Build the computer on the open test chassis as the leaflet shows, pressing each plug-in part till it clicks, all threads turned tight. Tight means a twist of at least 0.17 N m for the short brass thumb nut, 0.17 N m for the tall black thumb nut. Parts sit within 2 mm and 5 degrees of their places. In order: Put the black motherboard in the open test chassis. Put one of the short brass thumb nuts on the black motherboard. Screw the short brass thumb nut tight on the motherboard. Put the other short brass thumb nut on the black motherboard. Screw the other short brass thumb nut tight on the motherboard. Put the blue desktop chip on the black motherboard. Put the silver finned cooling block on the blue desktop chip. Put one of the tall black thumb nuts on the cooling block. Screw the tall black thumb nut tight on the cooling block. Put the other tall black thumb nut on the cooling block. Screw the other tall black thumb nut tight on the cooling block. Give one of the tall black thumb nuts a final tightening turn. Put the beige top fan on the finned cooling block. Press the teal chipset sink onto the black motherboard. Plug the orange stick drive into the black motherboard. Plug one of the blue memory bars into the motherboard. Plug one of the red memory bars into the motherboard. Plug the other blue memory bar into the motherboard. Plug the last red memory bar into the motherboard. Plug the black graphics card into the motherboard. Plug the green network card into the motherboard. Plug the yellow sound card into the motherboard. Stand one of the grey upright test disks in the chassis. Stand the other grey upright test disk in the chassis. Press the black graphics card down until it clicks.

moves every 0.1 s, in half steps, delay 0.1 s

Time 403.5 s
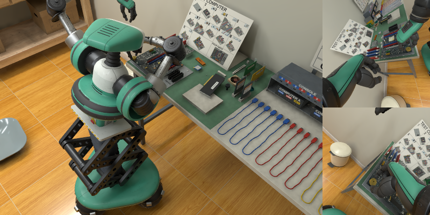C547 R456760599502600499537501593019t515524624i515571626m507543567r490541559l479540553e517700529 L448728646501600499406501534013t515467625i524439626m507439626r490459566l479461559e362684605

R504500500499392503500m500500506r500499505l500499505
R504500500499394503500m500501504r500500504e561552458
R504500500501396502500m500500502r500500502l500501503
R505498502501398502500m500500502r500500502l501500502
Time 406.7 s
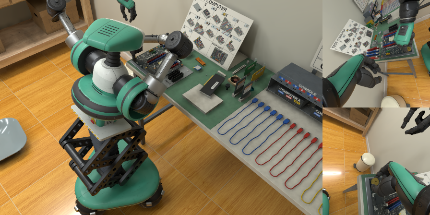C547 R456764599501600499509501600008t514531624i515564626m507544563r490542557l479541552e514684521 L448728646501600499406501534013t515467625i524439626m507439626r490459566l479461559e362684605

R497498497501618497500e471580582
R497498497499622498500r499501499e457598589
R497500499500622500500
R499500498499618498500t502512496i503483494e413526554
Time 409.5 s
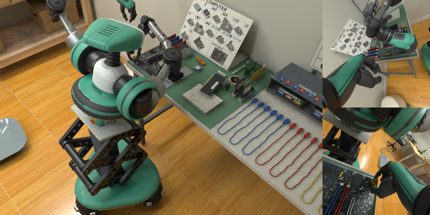C547 R456763599501600499414500449013t515527624i515566625m506544574r490540566l478539559e509721540 L448728646501600499406501534013t515467625i524439626m507439626r490459566l479461559e362683605

R502502499i500495500
Rt500503500i500495500
Rt500499500i500498499
R503500501501526497500t500506499i501492498m500500499r500500499
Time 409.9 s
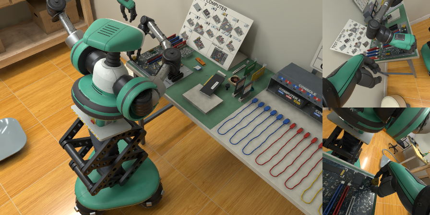C547 R456763599501600499414500450012t515528624i515565626m506544574r490540566l478539559e508721541 L448728646501600499406501534013t515467625i524439626m507439626r490459566l479461559e362684605

R505500502501570497500t501512497i502486496m500500497r500500497l501500497
R509498501501606497500t502517495i503482494e591484436
R508498499502620499500i503482494m500500497r500500497e591464423
R506496498503618501500i503481494m500500497r500500497l501500498e572442424
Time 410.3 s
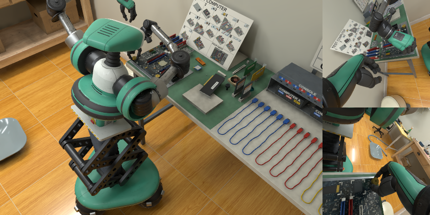C547 R456764599503600498400503509007t515533623i516565626m506544571r490540563l479539557e523718530 L448728646501600499406501534013t515467625i524439626m507439626r490459566l479461559e362684605

R503496497503612501500t502512496m500500497l501500498
R501496497503604501500m500500497r500500497l500500498
R499496496503596501500m500500497l500500498e483382460
R499496496503590501500t502513496m500500497r500501497l500500498
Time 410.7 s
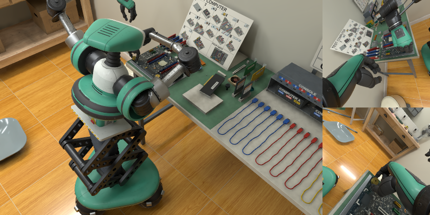C547 R457764599501600498433502574008t515532624i516564626m506544567r490540560l479539554e527700519 L448728646501600499406501534013t515467625i524439626m507439626r490459566l479461559e362684605

R496496495502586499500
R496498495502586499500m500500497r500501498l500501498
R497498497502586499500e438446506
R497498497502596499500e470506533
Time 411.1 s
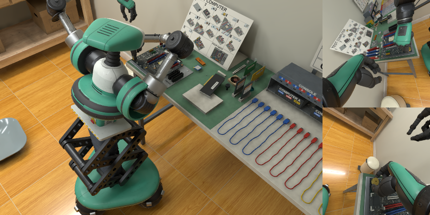C547 R457764599501600498487502599007t513532623i516564626m506544564r490541557l478540552e513680518 L448728646501600499406501534013t515467625i524439626m507439626r490459566l479461559e362683605

R497498497502610499500t505513496m500501499r500501499l500501499e486552559
R497498497502618499500e477580581
R497498499499620498500e468606591
R497498499499622498500r499501499l500501500e444590583
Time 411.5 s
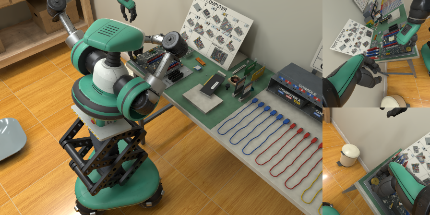C547 R456764599500600499570501572008t515531624i516564626m506545563r490542556l478541551e509695532 L448728646501600499406501534013t515467625i524439626m507439626r490459566l479461559e362683605

R499500498499622498500e423548561
R499498498501590497500t502507499i501491498
Rt499500500i500501500r501499500l500499500
R499492498499492498500t500499500
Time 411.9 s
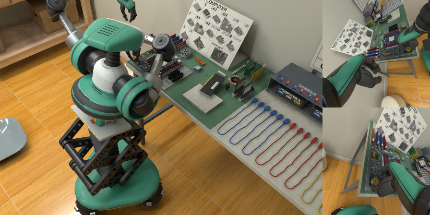C547 R456763599501600499596499529009t515530624i516564626m506545563r490542556l478542551e498701541 L448728646501600499406501534013t515467625i524439626m507439626r490459566l479461559e362683605

R500482500500458500500t500499500i500502500e529482481
R499478498500428500500t500498500i500501500e552478468
R499484496500408500500t500497500i500503500e573484455
R499490496498396501500t500494500i500506499m500499505r500498502l501498502e582496450
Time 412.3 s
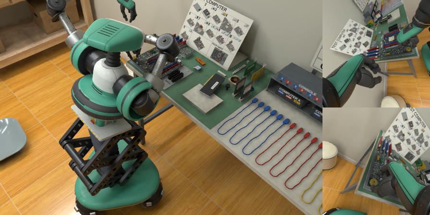C547 R456760599502600499567500575014t514527624i516568626m506545563r491541556l478541551e507698535 L448728646501600499406501534013t515467625i524439626m507439626r490459566l479461559e362684605

R501496497498392501500i499504499m500498507r499499506l501499505
R504496499500392500500m500498508r499499505l501499504
R504500499501392502500m500500506e578540447
R504500500499394503500m500500502r500501504l500500502
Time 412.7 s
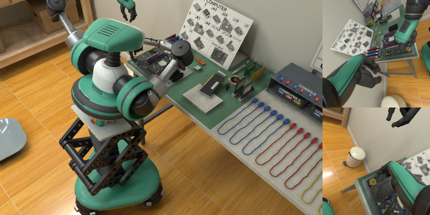C547 R456760599502600499496502600019t514523624i515571625m506543572r490540561l479539555e524703524 L448728646501600499406501534013t515467625i524439626m507439626r490459566l479461559e362683605

R504500500499396503500m500500502
R505500502499398503500m500501502r500501503l500500502
R505500502499398503500m500501502r500500502l500500502
R503502503499396503500
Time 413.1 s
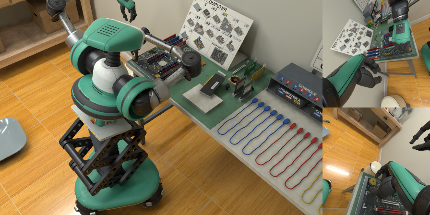C547 R457760599502600499430502572020t514523624i515571625m506544574r490541565l478539558e531715521 L448728646501600499406501534013t515467625i524439626m507439626r490459566l479461559e362683605

R501502502499394503500l501500502
R501500502499392503500
R499500503498392501500e443516558
R496504501498392501500e433470560
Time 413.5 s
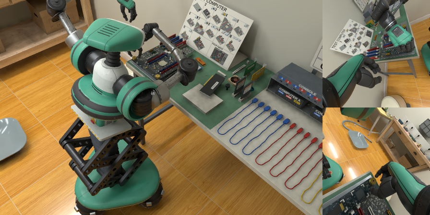C547 R457760599501600499401501513020t514523624i515571625m506544574r490541566l479539559e524725530 L448728646501600499406501534013t515467625i524439626m507439626r490459566l479461559e362683605

R494510500498394501500e420456560
R494514500498410501500t501504500i500496500e420478554
R496516500498440501500e442498535
R499514498500468500500t500504500i500496500
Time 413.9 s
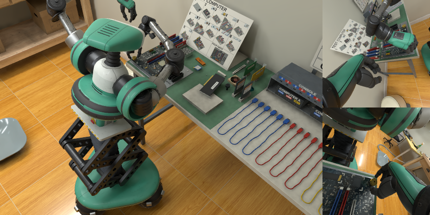C547 R456763599501600499413500451015t515526624i515568625m506544574r490541566l479539559e510720540 L448728646501600499406501534013t515467625i524439626m507439626r490459566l479461559e362684605

R501508497t500504500i500496500
Ri500496500
R500500500499500498500t500503500i500496500
Rt500499500i500499500
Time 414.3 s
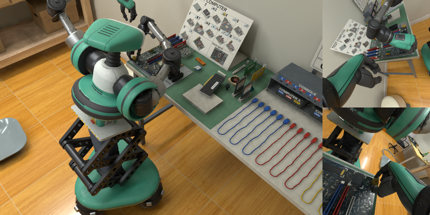C547 R456763599501600498414500448011t515529624i515566626m507544574r490541566l479539559e508721541 L448728646501600499406501534013t515467625i524439626m507439626r490459566l479461559e362684605

Rt501505499i501494499m500500499r500500499l500500499
R502500499502522499500t501511497i502489497m500500497r500500497l500500497
R506500500502566499500t501515495i502485495
R509498501502604499500t501515495i502485495m500500497r500500497l501500497e591486436
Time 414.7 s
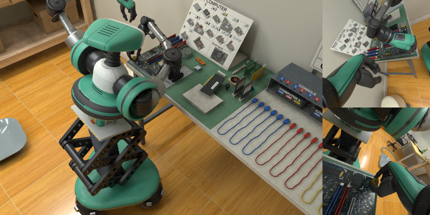C547 R456764599502600499403501475008t514532623i516565625m507544571r490540563l479539557e514721538 L448728646501600499406501534013t515467625i524439626m507439626r490459566l479461559e362684605

R506496500502618499500i502484495m500500497r500500497l501501498e588466426
R504496499502618499500t502512497m500500497l501501498
R502496499503612501500m500500497r500500497l500500498e547426433
R502496499503606501500i502483494m500500497l500500498
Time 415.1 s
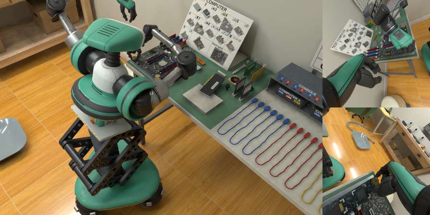C547 R456764599502600498415503553008t515532624i516565625m507544568r490540560l479540554e528711524 L448728646501600499406501534013t515467625i524439626m507439626r490459566l479461559e362684605

R501496497503598501500m500500497r500501497l500500498
R499496496503590501500e460376468
R497496497502586499500t502512496m500500497r500501498l500501498
R497496497502586499500
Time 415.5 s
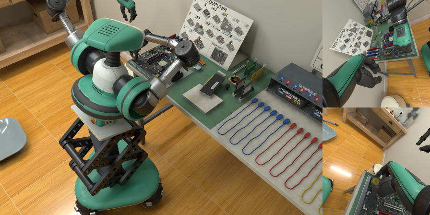C547 R456764599501600498457502590008t514532624i515565625m507544565r490541558l479540552e521688518 L448728646501600499406501534013t515467625i524439626m507439626r490459566l479461559e362683605

R497498497502586499500m500501498r499501498e438444506
R499498496502594499500e460490526
R497498499502608499500e475532552
R497498499501618497500e475566576
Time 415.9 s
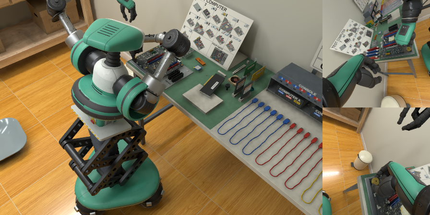C547 R456764599500600498532501595008t514532623i515565625m507545563r490542556l478541551e511683522 L448728646501600499406501534013t515467625i524439626m507439626r490459566l479461559e362684605

R497498499501620497500e470600590
R499498498501622497500e448590584
R502498499499622498500
R502498499499594498500t501506498i501492498
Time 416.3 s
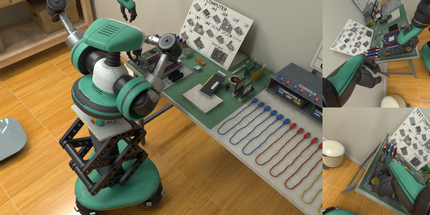C547 R456764599500600499592500539009t515531624i515564625m507545563r490542556l478541551e502699538 L448728646501600499406501534013t515467625i524439626m507439626r490459566l479461559e362683605

R499498498499546498500t500501500i500501500
R499492498499496498500t499500500i500502500
R501482497499460498500t500499500i500502500
R501478497500430500500t500499500i500502500
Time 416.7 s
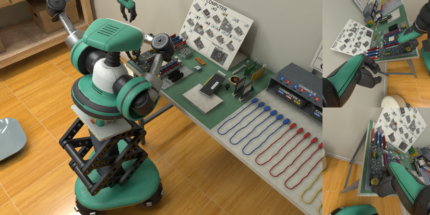C547 R456762599502600498589499546012t514529624i515567625m507545563r490542556l478541551e500700539 L448728646501600499406501534013t515467625i524439626m507439626r490459566l479461559e362683605

R499482496500408500500t500498500i500503500
R499490496501398502500t500496500i500503500m500500501r500500501l500500501e583496449
R501496497501394502500t501495500m500499505r500500503l500500503e585510447
R504498499500392500500m500499506r500499504l500499503
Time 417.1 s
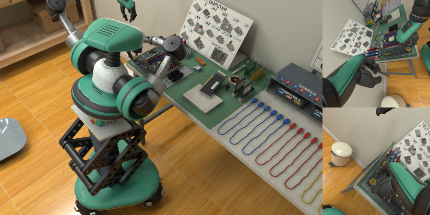C547 R456760599501600498545501589016t514526624i515570625m507544564r490542557l478541552e516699530 L448728646501600499406501534013t515467625i524439626m507439626r490459566l479461559e362683605

R504498499500392500500t501497500m500500506r500498507l501498505
R504498500499394503500m499500506r500499505l500499503e564544454
R504500500499396503500t500499501i500501501m499500505r500500504l500500503
R503500503499396503500m500499503r500500502l500500502
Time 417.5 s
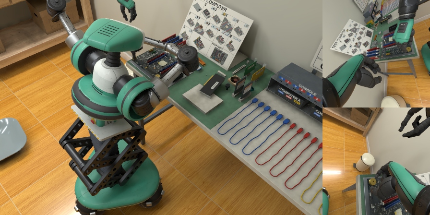C547 R457760598502600498471502596019t515523624i515571625m506544572r490540564l478540557e529708521 L448728646501600499406501534013t515467625i524439626m507439626r490459566l479461559e362684605

R503500503499396503500m500500502r500500502
R503500503499396503500l501500501
R503502501499396503500l501500501
R501502502499394503500
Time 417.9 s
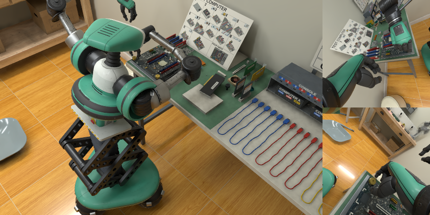C547 R457760599502600499414502551020t515523625i515571626m506543574r490540566l479540559e529722524 L448728646501600499406501534013t515467625i524439626m507439626r490459566l479461559e362684605

R499502503499392503500e445522557
R496502501498390501500e431474560
R494508500498392501500e420454560
R493512498498408501500t500506500i500493500e420474554
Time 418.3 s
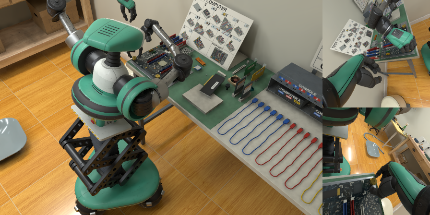C547 R457761599501600499403501477020t515523625i515571626m506544574r490540566l479539559e516721536 L448728646501600499406501534013t515467625i524439626m507439626r490459566l479461559e362683605

R496516500500438500500e441498537
R500514500500466500500t500506500i500492500e467504519
R502510499499486498500t500505500i500492500
Rt500502499i500495499
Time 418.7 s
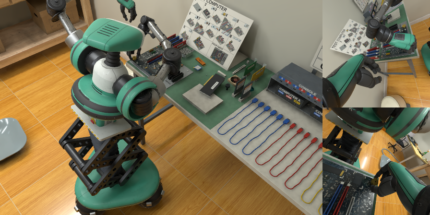C547 R456763599501600498414500449011t515529625i515565627m506544574r490540566l479539559e508721541 L448728646501600499406501534013t515467625i524439626m507439626r490459566l479461559e362683605

R500500500t501508497i502489496m500500499r500500499l500500499
Rt501514495i503483494m500500497r500500497l500500497
R503500501502518499500t501518494i503481493
R505498502502562499500t501517495m500500497r500500497
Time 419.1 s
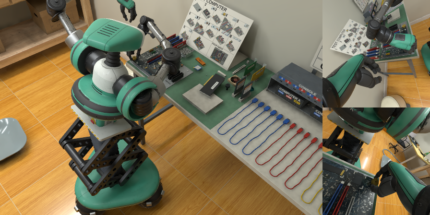C547 R456763599502600499412501452009t516530624i515563626m506544572r490540563l479540557e509721540 L448728646501600499406501534013t515467625i524439626m507439626r490459566l479461559e362683605

R509498501502600499500m500500497r500500497l501501498e590488438
R508498499502618499500m500500497l501501498e593470424
R506496500502620499500t502514496m500500497r500500497l501501498e574446425
R504496499503614501500m500500497r500501497l500500498
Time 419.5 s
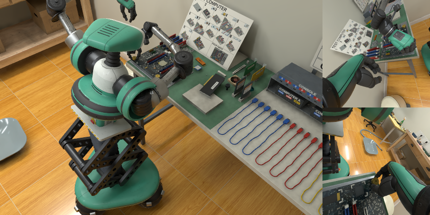C547 R456764599502600498406503535008t514532624i515565626m506544568r490540560l479541554e525715527 L448728646501600499406501534013t515467625i524439626m507439626r490459566l479461559e362684605

R502496499504606500500e521404443
R501496497504598500500m500500497r500501497l500500498
R499496496503592501500
R499496496503588501500m500500497r500501498l500501498e435378480
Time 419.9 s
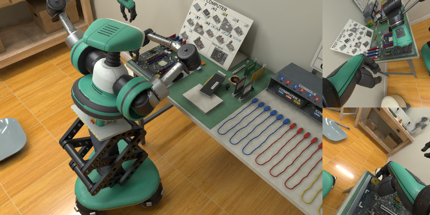C547 R456764599501600498449502586008t514532624i515564626m506544565r490541557l478541552e525695518 L448728646501600499406501534013t515467625i524439626m507439626r490459566l479461559e362683605

R497496497502586499500
R496498495502586499500e436438505
R496498495500592500500e458486524
R497498497500606500500e474530550
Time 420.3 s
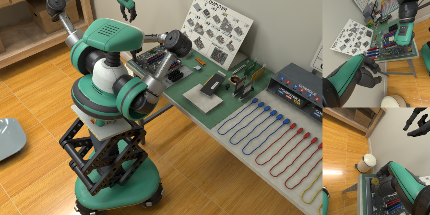C547 R456764599501600498501502600008t513532624i515564626m506544563r490542556l478541551e513681519 L448728646501600499406501534013t515467625i524439626m507439626r490459566l479461559e362684605

R497498497502616499500e474564574
R497498497502620499500e471596588
R497498499502622499500t504514496m500501500r500501500e454594583
R500498500499622498500
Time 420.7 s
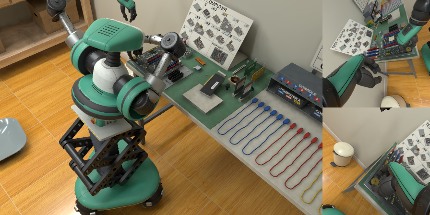C547 R456764599500600499574501567008t514531624i515564626m506544563r490542556l478541551e507697535 L448728646501600499406501534013t515467625i524439626m507439626r490459566l479461559e362683605

R502498499499600498500t502508498i502490497
R499498498499552498500t500502499i500499500m500499500r500499500
R499494498499502498500t499500499i499502500
R499484498499462498500t500499500i500502500
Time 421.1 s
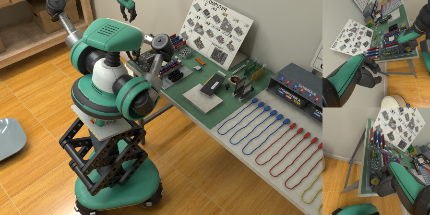C547 R456763599501600499595499531010t514530624i515565626m507544563r490542556l478541551e498701540 L448728646501600499406501534013t515467625i524439626m507439626r490459566l479461559e362683605

R499478498500434500500t500499500i500502500
R499482496500410500500t500498500i500502500e568484459
R499488496500398500500t500495500i500505500m500500504r500499502l500499503e580492451
R501494497501392502500t501495500m500500506r500499506e585508447
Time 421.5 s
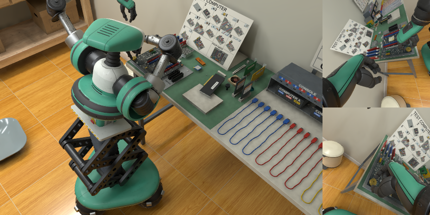C547 R456760599502600498562500578014t514527624i515569626m507544564r490541557l478541551e511698533 L448728646501600499406501534013t515467625i524439626m507439626r490459566l479461559e362684605

R504496499499392503500t501496500i500502499m500500506l501498506
R504500499498392501500m500500506
R504500499501394502500m500500505r500500502l500500503e568548453
R504500500501396502500m500500502r500500502l500500503
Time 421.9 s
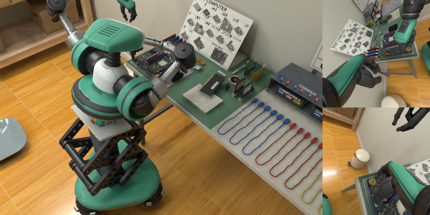C547 R456760599502600499482502598019t515524624i515571625m507543572r490541563l478539557e526705523 L448728646501600499406501534013t515467625i524439626m507439626r490459566l479461559e362684605

R504498500499396503500m500500502l500500502
R503500503499396503500r500500502
R503502503499396503500r500500502l500500501
R503502503497396503500
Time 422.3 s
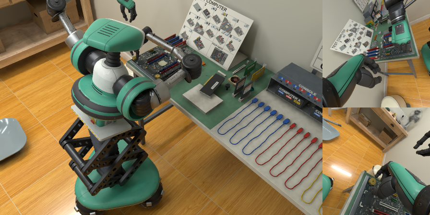C547 R457760599502600499426502567019t515523624i515571625m507543573r490541565l478539559e531719522 L448728646501600499406501534013t515467625i524439626m507439626r490459566l479461559e362684605

R501502502497394503500
R498502501499392503500m500500501e446524557
R496504500498390501500e433476560
R494506500500392500500e422456559
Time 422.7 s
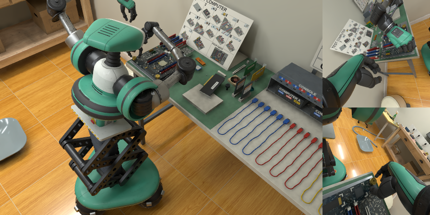C547 R457760599501600498400501498019t515523624i515571625m507543574r490541566l478539560e521724532 L448728646501600499406501534013t515467625i524439626m507439626r490459566l479461559e362684605

R494512500500404500500t500503501i500498501
R496516500500434500500i500497501e439496538
R500516500498464501500t500504500i500496500e465502520
R502508499t500506500i500493500
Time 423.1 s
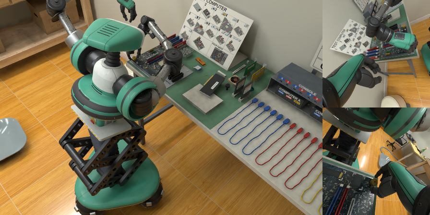C547 R456763599501600499413500450015t515526625i515568626m507543574r490541566l478539560e509721540 L448728646501600499406501534013t515467625i524439626m507439626r490459566l479461559e362683605

R500504500499496498500t500506500i500494500
Ri500494500
R500500500t501504498i501495498
R502500499500514500500t501510496i502489496m500500498r500500498l501500498
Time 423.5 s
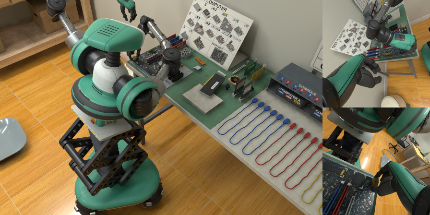C547 R456763599501600498414500449010t515529625i515565626m507543574r490541566l478539560e508721541 L448728646501600499406501534013t515467625i524439626m507439626r490459566l479461559e362683605

R504500500502556499500t502517494i503483494m500500497r500500497
R507498502502598499500l501500497e589488441
R508496499502618499500i502483495m500500497r500500497
R506496498502620499500t502514496m500500497r500500497l501500498e579450421
